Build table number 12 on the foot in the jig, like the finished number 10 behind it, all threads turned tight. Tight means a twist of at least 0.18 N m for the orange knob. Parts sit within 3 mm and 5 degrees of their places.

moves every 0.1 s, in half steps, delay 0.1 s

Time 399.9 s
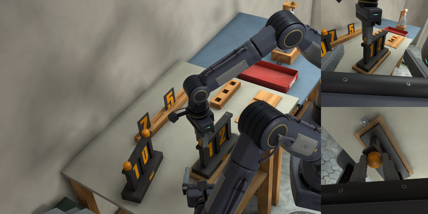C540 R497776520501600499459501591034e567686541 L500754473508512599600500492110e534684442

hold
hold
R502492501
R502470501500496500500e507494492
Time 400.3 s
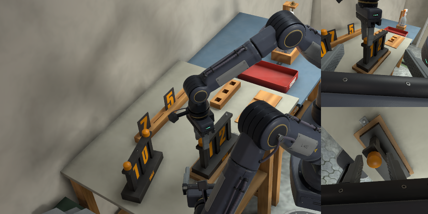C540 R498776520501600500459501591043e567686541 L500754473508512599600500492110e534684442

R503450508500486500500e515486495
R510442530500468500500e519476518
R515452557500448500500e518472543
R519472584500428500500
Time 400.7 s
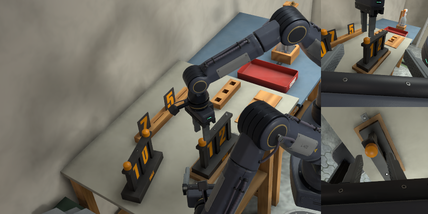C540 R498767524501600500446501584043e569683541 L500754473508512599600500492110e534684442

R526494594498414499500
R533508598498404499500
R541518593500402500500
R549528585500402500500
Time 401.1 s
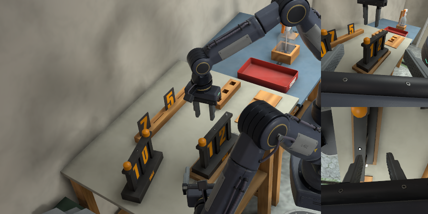C540 R503766543501600499407501537043e573677556 L500754473508512599600500492110e534684442

R555534581500402500500
R558538578500400500500
R558540578499398502500
R559542576499400502500
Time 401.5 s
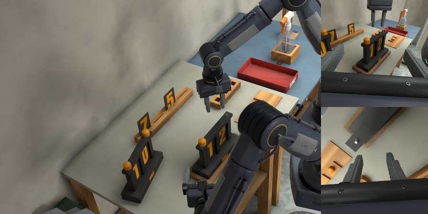C540 R514773559500600500405500467043e578673571 L500754473508512599600500492110e534684442

R560540572500402500500
R563540571500400500500
R561540569500402500500
R564542567500404500500
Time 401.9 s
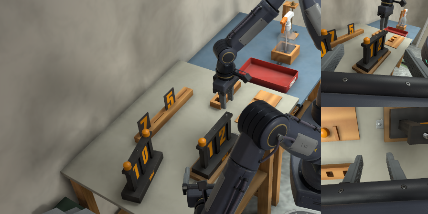C540 R525782575499600500450500414043e584673586 L500754473508512599600500492110e534684442

R567542564500402500500
R573544562500400500500
R572542558500404500500
R570540553500416500500
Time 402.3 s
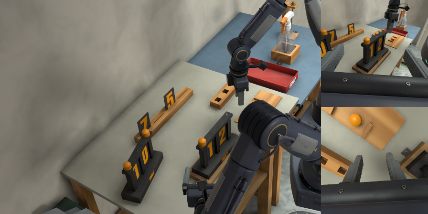C540 R539791588500600500516500401043e590674597 L500754473508512599600500492110e534684442

R566538547500428500500
R554530533500450500500
R536520523502470501500
R519508512503486499500
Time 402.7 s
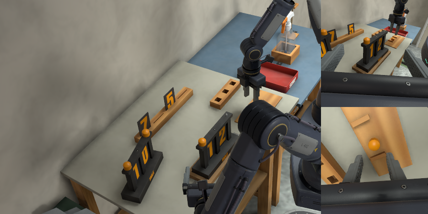C540 R550799596500600499558500418043e595676605 L500754473508512599600500492110e534684442

R507502503
R503500499500500500500
hold
R502498501
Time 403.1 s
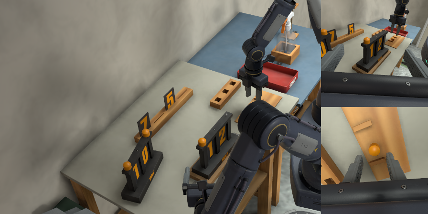C540 R552799597500600500561500421043e595676606 L500754473508512599600500492110e534684442

R502502501
R501520503
R501536503
R500542500
R502542501
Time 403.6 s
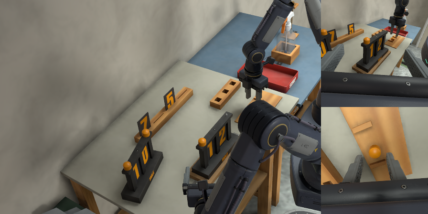C540 R552803598500600500561500421043e592678606 L500754473508512599600500492110e534684442

R502538501500500500500
R502530501
R503516499
hold
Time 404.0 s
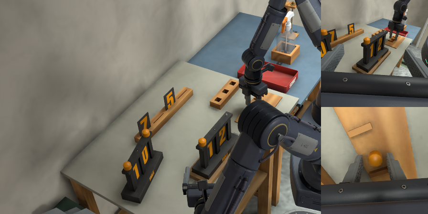C540 R551811598500600500561500421043e585682607 L500754473508512599600500492110e534684442

hold
R502498501500500500460
R502498501500500500460
R502498501500500500460
hold
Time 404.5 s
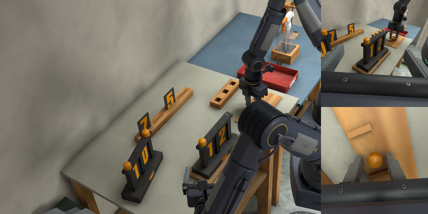C540 R552812598500600500561500421043e584682607 L500754473508512599600500492110e534684442

hold
R502500501500500500472
hold
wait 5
R502478501500498500500
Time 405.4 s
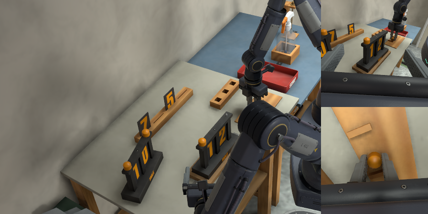C540 R552812598500600500561500421026e584682607 L500754473508512599600500492110e534684442

R501458498500492500500
R497442492500474500500
R491440484500454500500
R480444469499430502500
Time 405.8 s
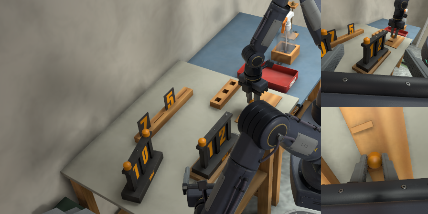C540 R551805597500600500567500426026e590679607 L500754473508512599600500492110e534684442

R472454457497414501500
R464458448498400499500
R463460445500398500500
R466460444499398502500
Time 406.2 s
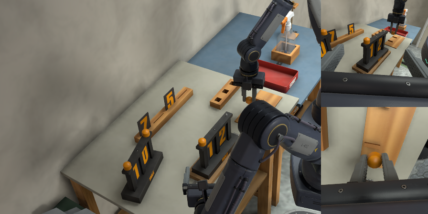C540 R546794589500600500597500475026e595677607 L500754473508512599600500492110e534684442

R465458446499398502500
R465456446500396500500
R466456448500398500500
R466456448498396499500e475518510
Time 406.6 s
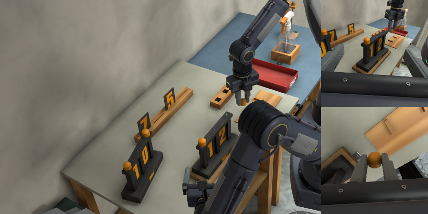C540 R538786577500600500589500546026e592678607 L500754473508512599600500492110e534684442

R466454448498396499500e472520511
R466454448500398500500
R466456448500398500500
R466458448500396500500
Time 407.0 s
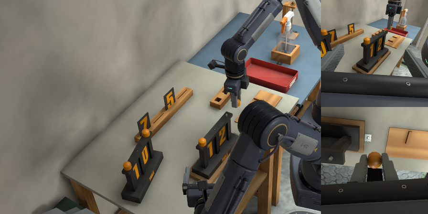C540 R531776566501600500535500594026e586682608 L500754473508512599600500492110e534684442

R465462446498398499500
R467470451497410501500
R472480457499426502500
R484502475499452502500
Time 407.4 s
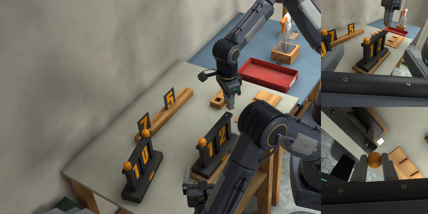C540 R523769555501600500466500594026e577687607 L500754473508512599600500492110e534684442

R492520486500474500500
R501524498500490500500
R502518501
hold
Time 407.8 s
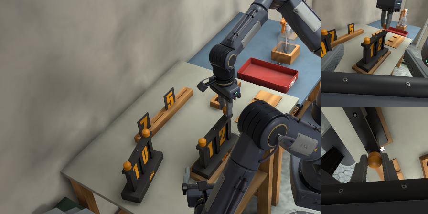C540 R521771551501600500445500583026e572690606 L500754473508512599600500492110e534684442

R504502501
hold
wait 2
R503502503
R503506503499500502500
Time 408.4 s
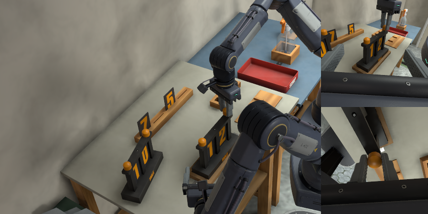C540 R521772551500600500445500583026e572691606 L500754473508512599600500492110e534684442

R504510501
R502510501
R502510501
R502506501
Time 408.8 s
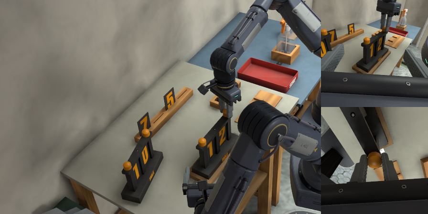C540 R521775551500600500445500583026e572691606 L500754473508512599600500492110e534684442

R504498501
hold
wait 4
R504500501500546500500
R504500501500592500500
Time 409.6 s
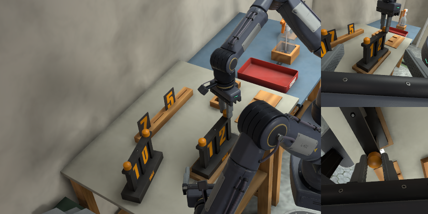C540 R521775551500600500447500585026e572691606 L500754473508512599600500492110e534684442

R504500501500614500500
R504500501500618500500
R502500501500616500500
R502500501500618500500
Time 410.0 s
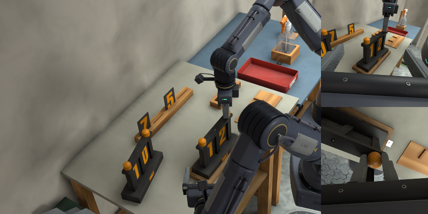C540 R521775552499600500524500597026e574686601 L500754473508512599600500492110e534684442

R502500501500618500500
R502500501499616502500
R502500501499618502500
R502498501499616502500
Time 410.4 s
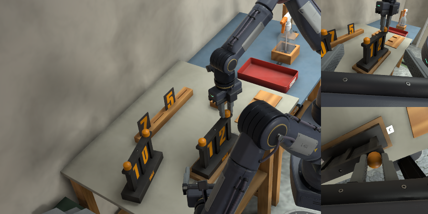C540 R521775552500600500588500547026e576681595 L500754473508512599600500492110e534684442

R502500501499618502500
R502500501499618502500
R502500501499620502500
R502500501499618502500
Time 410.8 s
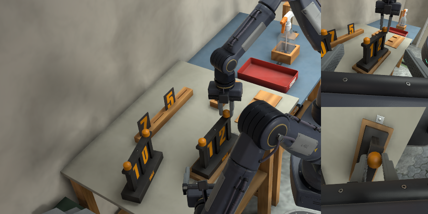C540 R521775552500600500594500465026e578677589 L500754473508512599600500492110e534684442

R502500501499616502500
R501498503502618501500
R501498503502618501500
R501500503501618503500
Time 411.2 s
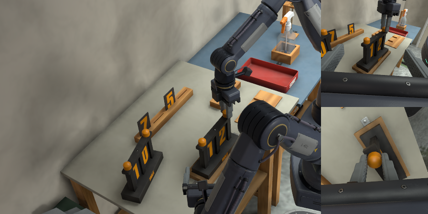C540 R521775552500600500537500407026e580674583 L500754473508512599600500492110e534684442

R502500501501618503500
R502500501502616501500
R501500503500616500500
R503498503500618500500
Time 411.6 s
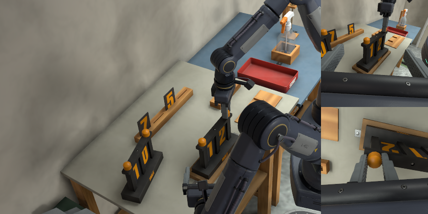C540 R521775551500600500457500410026e581672576 L500754473508512599600500492110e534684442

R503500503502620501500e505494470
R504500501502618501500
R504500501502618501500
R504500501502618501500
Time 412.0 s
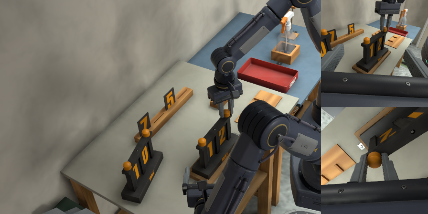C540 R521775552500600500404500473026e582671569 L500754473508512599600500492110e534684442

R504498501500616500500
R504498501500618500500
R504498501500616500500
R504498501500612500500
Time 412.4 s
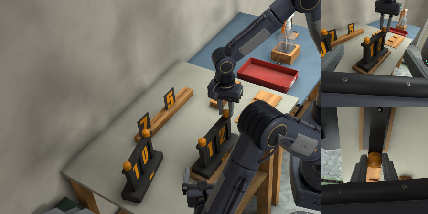C540 R521775552500600500415500553026e584670561 L500754473508512599600500492110e534684442

R502498501500572500500
hold
R504498501500504500500
hold
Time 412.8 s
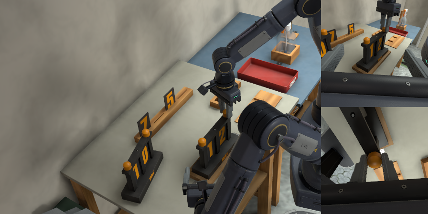C540 R521775552500600500444500583026e585670555 L500754473508512599600500492110e534684442

R504498501500500500512
hold
hold
hold
R502500501500492500500
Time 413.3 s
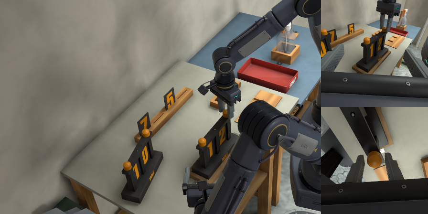C540 R521775552500600500444500583038e585670555 L500754473508512599600500492110e534684442

R502500501500454500500
R502500501500412500500
R502498501500388500500
R504498501500386500500
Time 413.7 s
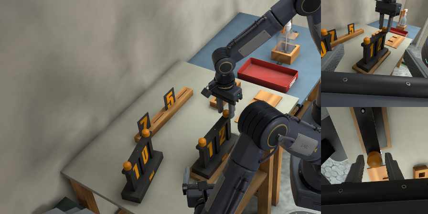C540 R521775552500600500422500562038e584670558 L500754473508512599600500492110e534684442

R504498501500384500500
R504500501498386499500
R502498501498386499500
R501498503500386500500
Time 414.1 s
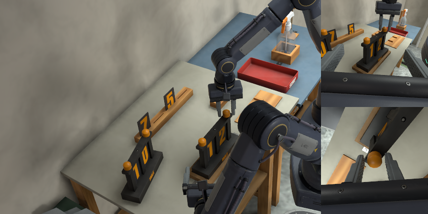C540 R521775552500600500401500485038e583670567 L500754473508512599600500492110e534684442

R502498501500382500500
R504500501500382500500
R502500501500386500500
R504498501500384500500
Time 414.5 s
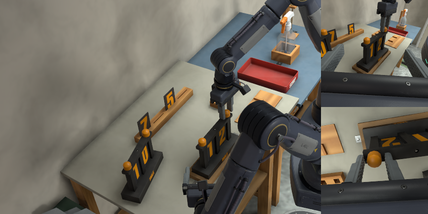C540 R521775552500600501443500418038e582672574 L500754473508512599600500492110e534684442

R502498501500384500500
R502498501500384500500
R502500501500384500500
R504500501500386500500
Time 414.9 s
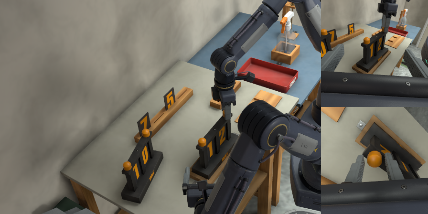C540 R521775552500600501523501403038e580674581 L500754473508512599600500492110e534684442

R504500501500384500500
R504498501500384500500
R502498501500384500500
R504500501500386500500
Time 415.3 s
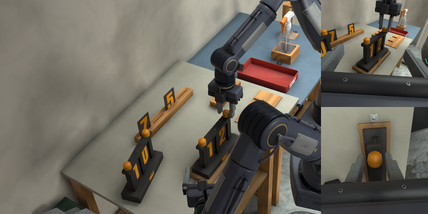C540 R521775552499600500587501451038e579676588 L500754473508512599600500492110e534684442

R503500499500386500500
R504500501500384500500
R502498501500382500500
R504500501500386500500
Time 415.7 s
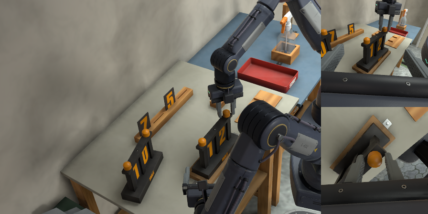C540 R521775552499600500595501530038e577680594 L500754473508512599600500492110e534684442

R502500501500386500500e487528534
R502498501500384500500
R502498501500384500500
R504498501500386500500
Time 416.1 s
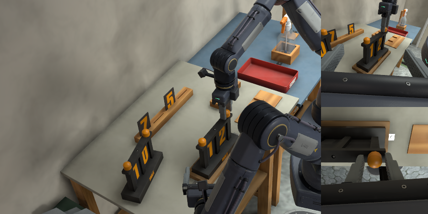C540 R521775552500600500543501590038e575685600 L500754473508512599600500492110e534684442

R504500501500386500500
R504500501500390500500
R502500501500416500500
R502498501500454500500
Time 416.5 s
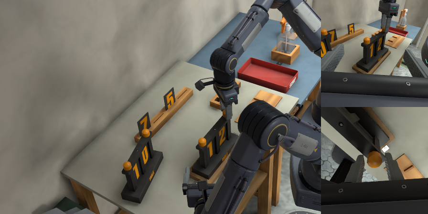C540 R521775552500600500464500593038e572690605 L500754473508512599600500492110e534684442

R502498501500480500500
hold
hold
R504498501499500502482
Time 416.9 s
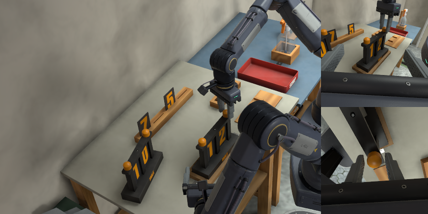C540 R521775552500600500444500583038e572691606 L500754473508512599600500492110e534684442

hold
hold
hold
hold
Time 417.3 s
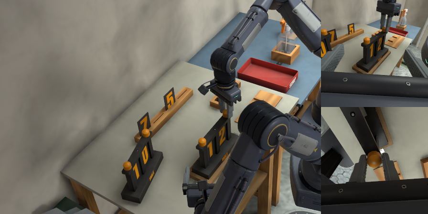C540 R521775552499600500444500583026e572691606 L500754473508512599600500492110e534684442

hold
R502500501500508500500
R502500501500546500500
R502500501500590500490
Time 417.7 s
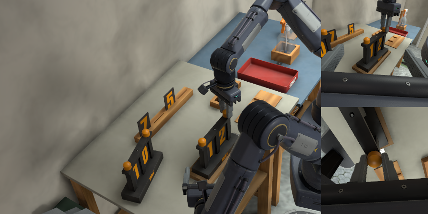C540 R521775552500600500449500586026e572691606 L500754473508512599600500492110e534684442

R502500501500612500500
R502500501500616500500
R502500501499616502500
R502500501499620502500
